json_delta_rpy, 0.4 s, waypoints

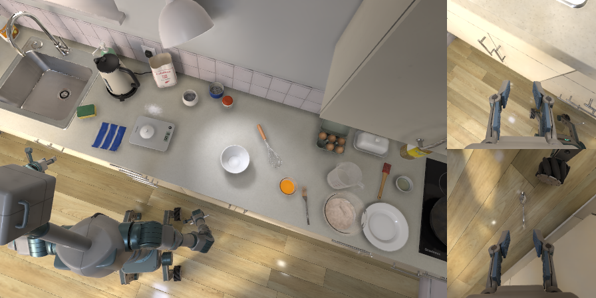R 169 -377 269, -4 7 -100, 93 38 -1, 45. L 487 379 858, 57 8 -82, 13 -99 -1, 44. Base. Camera 59 -534 2196, 31 -3 -95, -6 -100 1

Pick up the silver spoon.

{"right": {"position": {"x": -1.5, "y": 0.3, "z": -100.5}, "rotation": {"roll": 0.0, "pitch": -0.1, "yaw": -0.1}}, "left": {"position": {"x": 1.8, "y": -2.2, "z": -100.8}, "rotation": {"roll": 0.5, "pitch": 0.0, "yaw": -0.5}}}
